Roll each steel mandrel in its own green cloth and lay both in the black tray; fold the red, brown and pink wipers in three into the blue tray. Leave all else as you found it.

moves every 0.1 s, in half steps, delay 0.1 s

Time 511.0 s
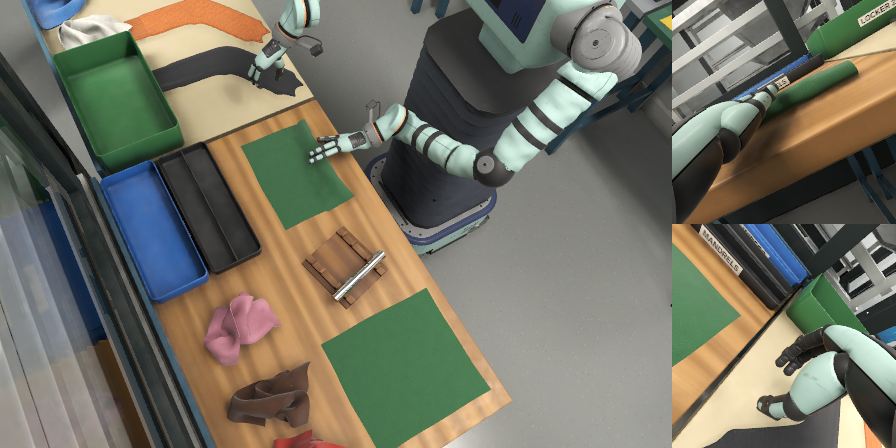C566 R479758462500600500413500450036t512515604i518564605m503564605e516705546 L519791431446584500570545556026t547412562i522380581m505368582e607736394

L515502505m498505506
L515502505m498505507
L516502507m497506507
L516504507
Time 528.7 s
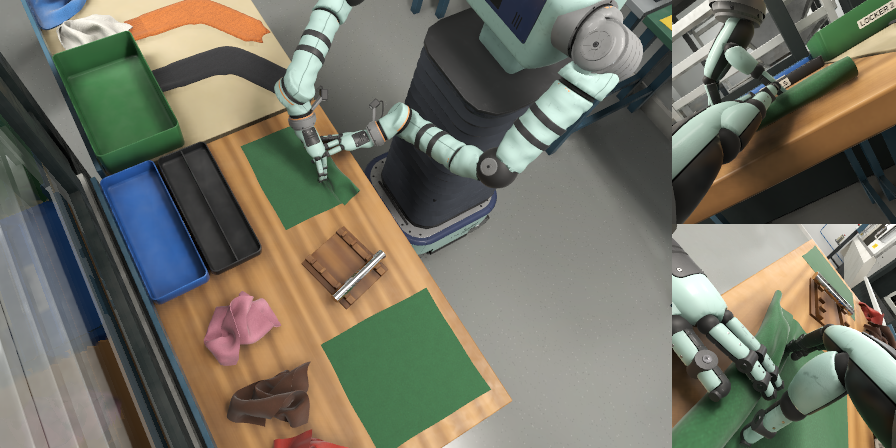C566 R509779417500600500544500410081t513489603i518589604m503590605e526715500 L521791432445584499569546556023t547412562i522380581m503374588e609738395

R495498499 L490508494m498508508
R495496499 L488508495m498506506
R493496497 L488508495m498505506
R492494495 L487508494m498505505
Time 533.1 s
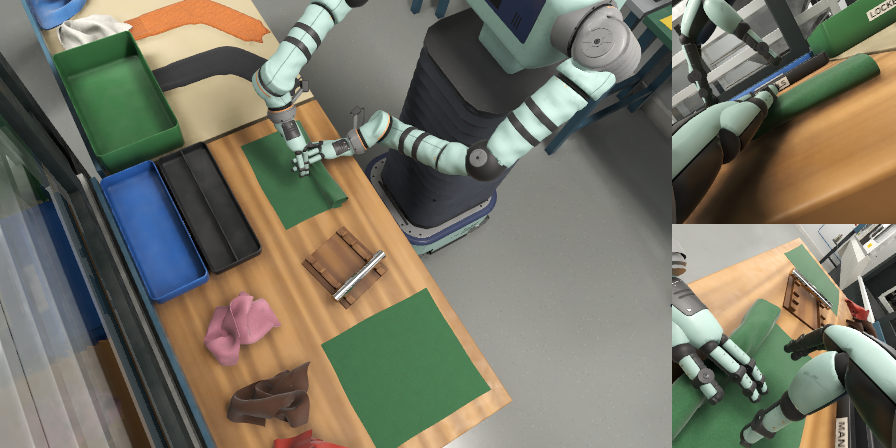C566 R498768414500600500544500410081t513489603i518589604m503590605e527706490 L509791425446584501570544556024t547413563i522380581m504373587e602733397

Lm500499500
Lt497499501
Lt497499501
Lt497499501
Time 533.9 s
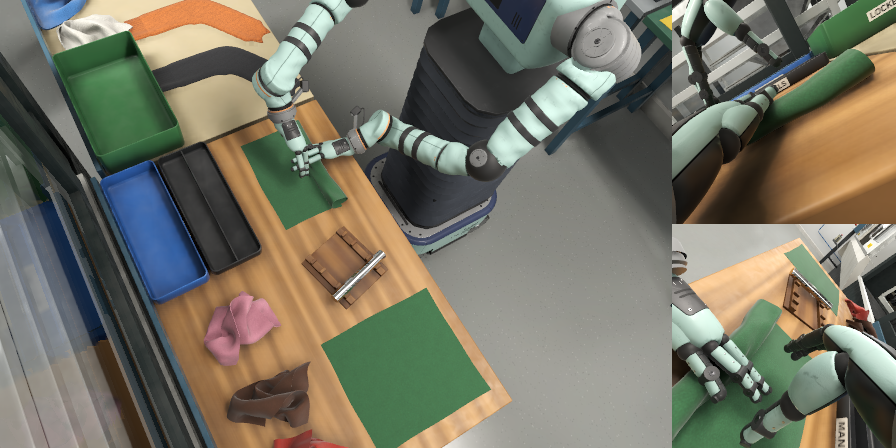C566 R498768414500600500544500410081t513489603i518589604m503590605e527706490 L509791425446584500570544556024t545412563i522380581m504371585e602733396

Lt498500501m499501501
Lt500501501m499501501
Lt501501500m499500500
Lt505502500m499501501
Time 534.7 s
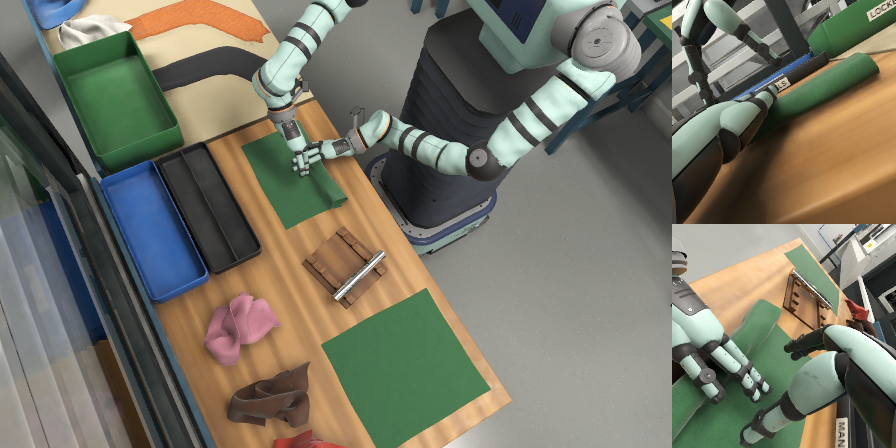C566 R498768414500600500544500410081t513489603i518589604m503590605e527706490 L509791425446584500570544556025t547413563i522380581m504371585e602733396

Lt499500500m499501499
Lt499499500
Lm499501499
Lt498500501m499503502
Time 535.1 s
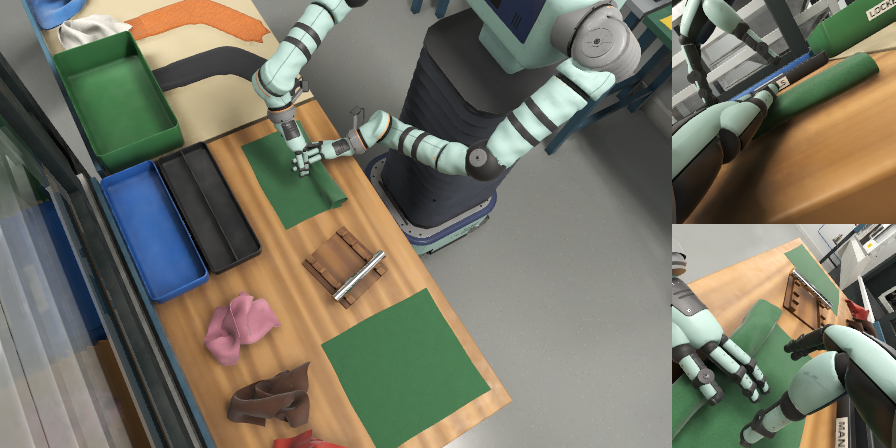C566 R498768414500600500544500410081t513489603i518589604m503590605e527706490 L509791425446584501570544556025t548413562i522380581m503371584e602733397

Lt498500501
Lt497500502m500501501
Lm500500501
Lm500500502
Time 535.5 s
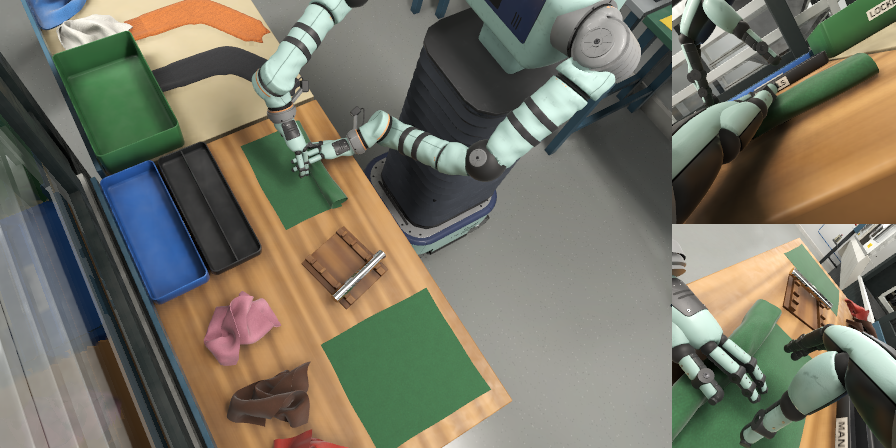C566 R498768414500600500544500410081t513489603i518589604m503590605e527706490 L509792425446584501570544556023t548413561i522380581m503374585e602733397

hold
Lt497500502m500502503
Lm500502503
Lt497500502m500501502
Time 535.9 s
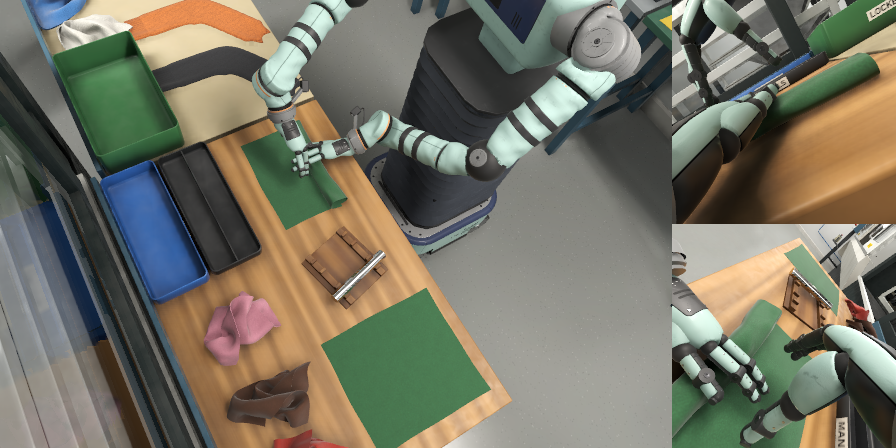C566 R498768414500600500544500410081t513489603i518589604m503590605e527706490 L509791425446584501570544556024t547413562i522380581m503372586e602733397

Lm500500501
R500494504500502500500 L501504502m500500501
R498488508500506500500 L501502502502500499500
R492480514500512500500 L503498501
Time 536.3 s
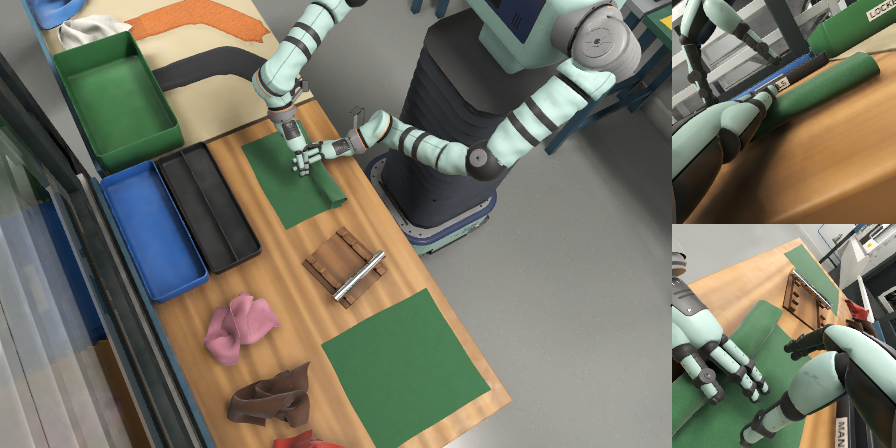C566 R498768414500600500544500410081t513489603i518589604m503590605e526706491 L509791425446584501570544556025t547413563i522380581m504371585e602733396

R489474516498520501500 L503494501503500498500m500501501
R487472522498524501500 L504490502m500501501
R487474529500526500500t500501500m500499500 L505488504
R488476530500528500500t500504501i500498501 L509486504t501500499m500500499
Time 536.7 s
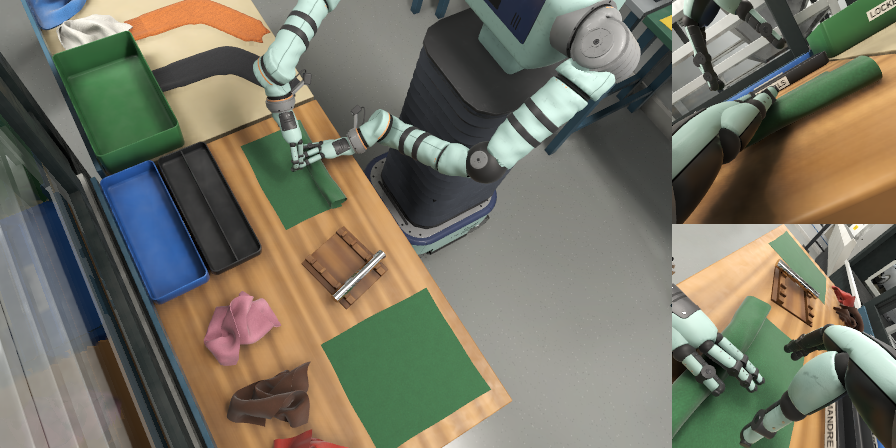C566 R495764417499600500531500405081t513489603i518589604m503590605e521707501 L509790426447585502571543557024t545413564i522380581m504372587e602733395

R486480531500530500500t500510503i500494502m500497501e478486550 L512488505m500499499
R487484533500530500500t500503501i500498501m501500500 L513490506t502500499
R487488533499530498500m501500500 L516490507
R488490535499530498500t499501500i500497500m500496500 L518492508e503498493
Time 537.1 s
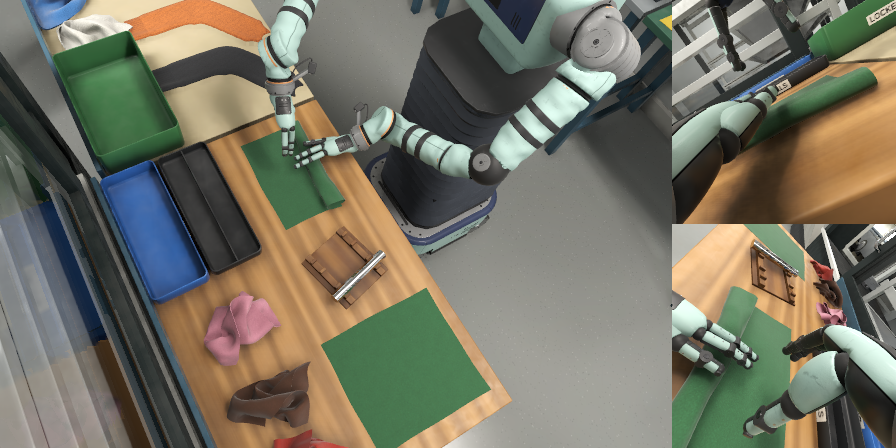C566 R492760424499600500509500400079t513496605i518585605m503588606e516704513 L511788427447585502571543557025t546413563i522380581m504371585e604734394

R488488535500530500500i500497500 L517494509e503498493
R487490533500530500500t500504500i500498500m500496500 L516494507
R486492531500528500500i500502499m500496500 L516494507
R486492531500528500500t500503499m500496499 L516494507
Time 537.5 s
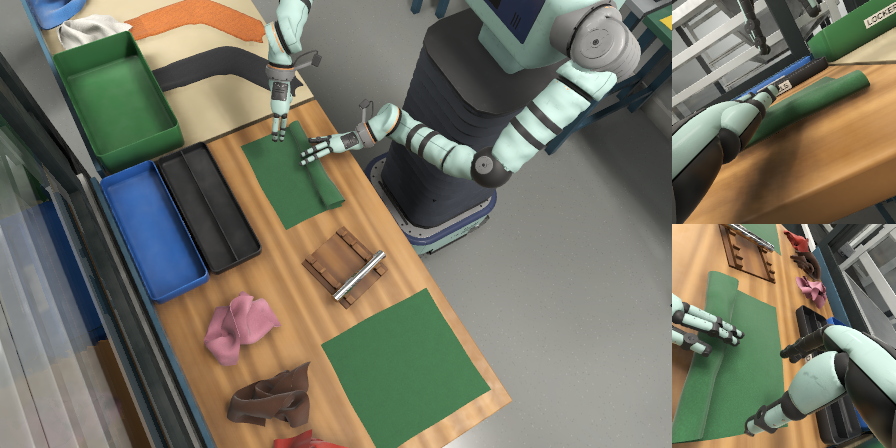C566 R488758432499600500486500401072t513497605i517580607m504584606e513702523 L514787428447585502570543557025t547413563i522380581m504371586e605734393

R489494532500530500500t500502500i500505499m500496500 L515496505
R489494532502530499500t500503500i501508498m500495500 L516496507
R488494530502530499500t500504500i500504499m500499500 L516496507
R488494530500530500500t500509501i500497501m500498500 L515496505
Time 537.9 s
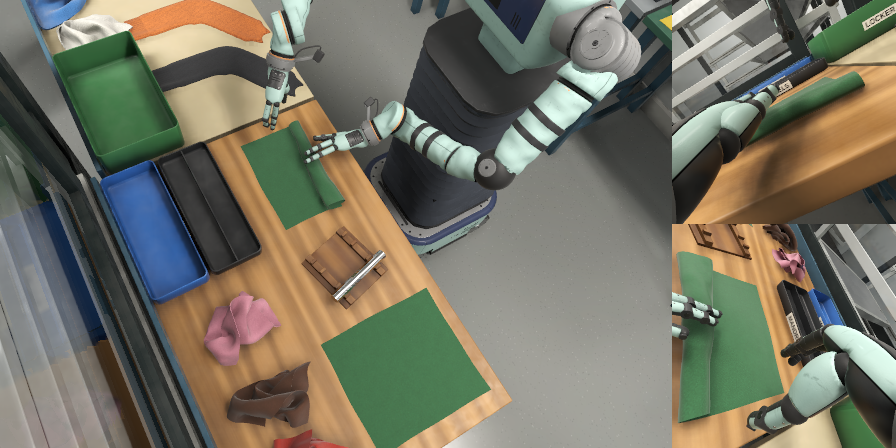C566 R485757439500600500464500407068t513500605i517583606m504579605e512700530 L517787430447585502570543557025t547413563i522380581m504371586e607735392

R490494529500530500500t500503500i500497500m500496500 L515496505
R489494528500530500500i500493499m500495500 L514496503
R489496528500530500500t500500499i500493499m500496500 L512496505
R489496528500530500500t500501499i500492499m500497500 L510496506
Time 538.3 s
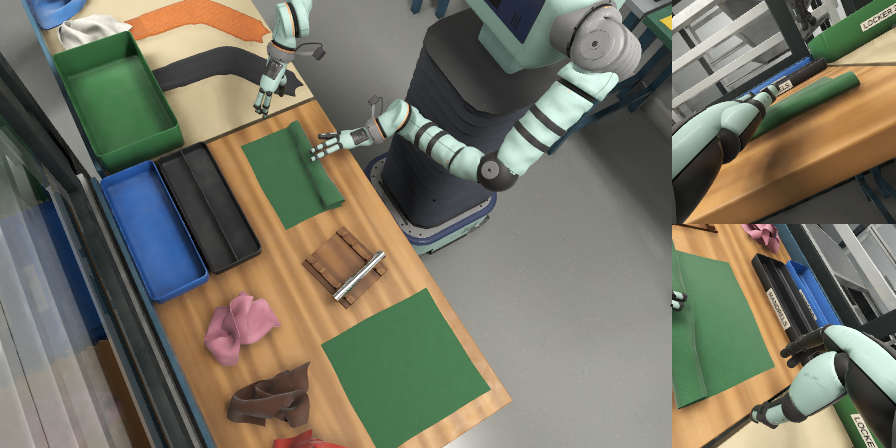C566 R482757445500600500444500417059t513506605i517579606m504575605e513699535 L520786431447585502570543557025t547413563i522380581m504371586e609736392

R488496526501530502500t500505500i500501500m500497500 L508498505
R488498526501528502500t500502500i500499500 L505500501
R488498526500528500500t500502500i500499500m500499500 L505502501
R490498522500528500500t500506500i500494500m500499500 L505504501
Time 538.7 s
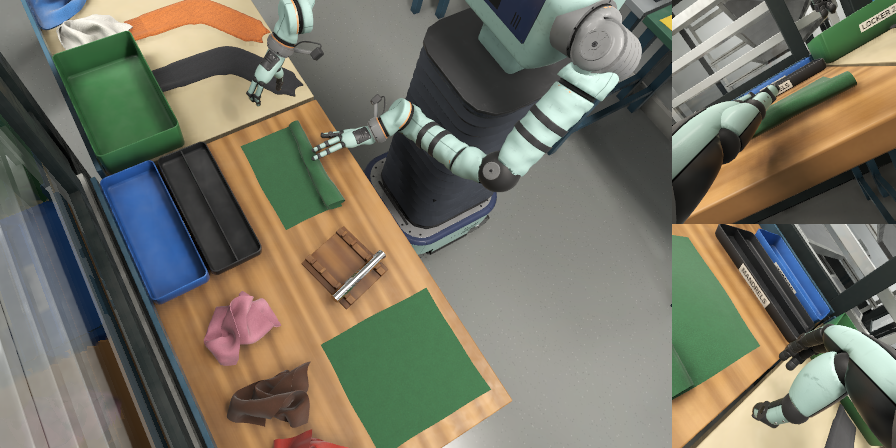C566 R479756451500600500427500432052t513508604i517575606m504571605e513700539 L522787432447585502570543557025t547413563i522380581m504371586e610737392

R492496518500526500500t500501500i500498500m500498500 L505504501
R493496516500520500500t500501500m500499500 L504504500
R496498509502514499500t500505500i500497500m500497500 L502502499
R499498505503508501500t500499500i500498500m500499500
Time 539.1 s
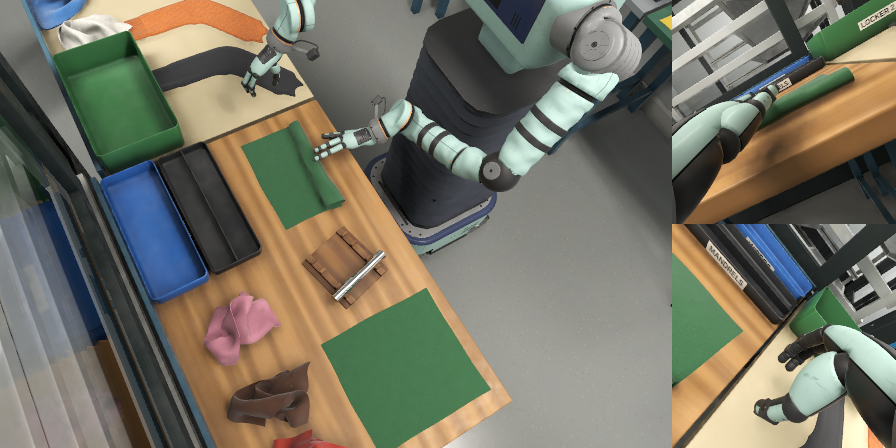C566 R476756456500600500415500447047t513511604i517571605m504570605e513700540 L522788432447585502570543557025t547413563i522380581m504371586e611738393

Ri500498500
L503498501m499501501
hold
Lm499502501
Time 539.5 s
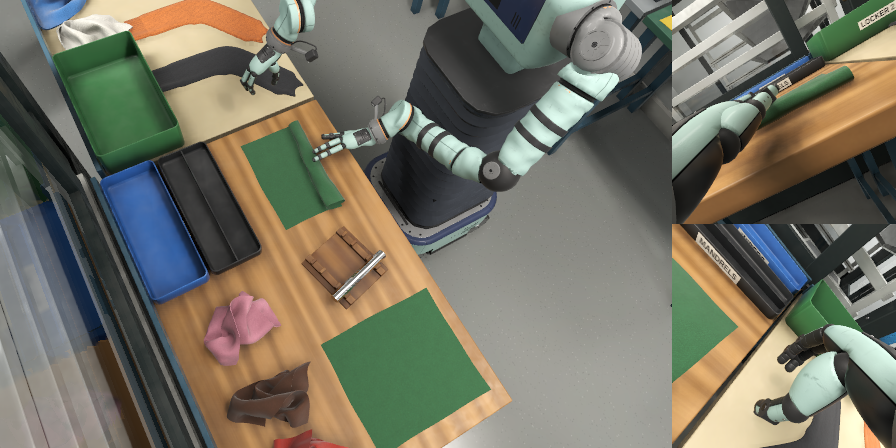C566 R476757456500600501413500450046t513511604i517569605m504569605e513700540 L522788432447585502570543557025t547413563i522380581m504370585e611738393

hold
hold
L502502499
L502504499m500502502
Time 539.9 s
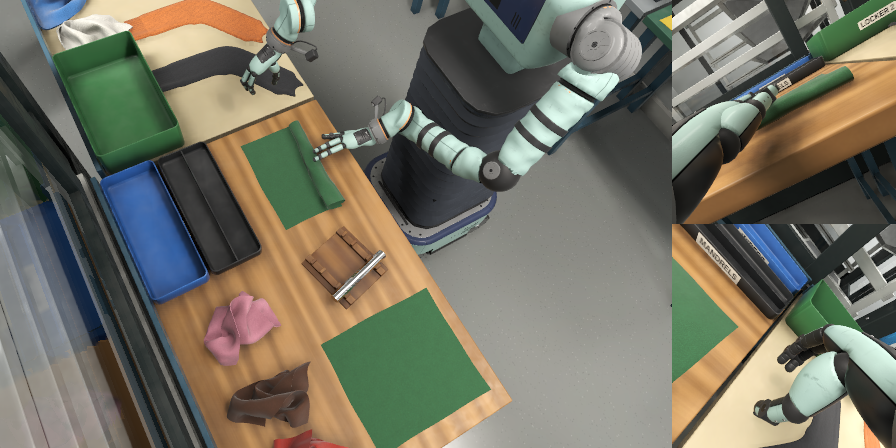C566 R476757456500600501413500450046t513510604i517569605m504569605e513700540 L522788432447585502570543557025t547413563i522380581m504371585e611738393

L503504501
L502504499m499503504
L498506497m498504505
L493504497
